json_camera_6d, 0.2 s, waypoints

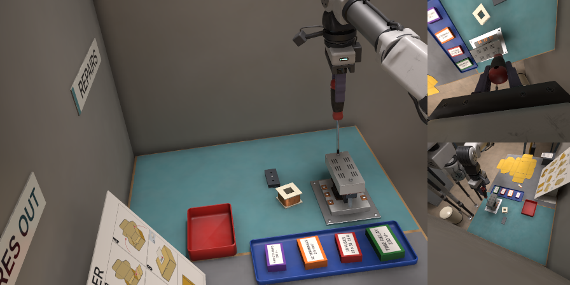R 286 -114 1072, 13 83 54, 6 -55 83, 31. Base. Camera 785, -13 -84 -53
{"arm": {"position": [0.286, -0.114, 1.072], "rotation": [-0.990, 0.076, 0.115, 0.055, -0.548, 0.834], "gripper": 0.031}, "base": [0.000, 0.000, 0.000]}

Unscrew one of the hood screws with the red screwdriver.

{"arm": {"position": [0.286, -0.113, 1.073], "rotation": [-0.869, 0.353, -0.346, -0.479, -0.424, 0.769], "gripper": 0.022}, "base": [0.000, 0.000, 0.000]}
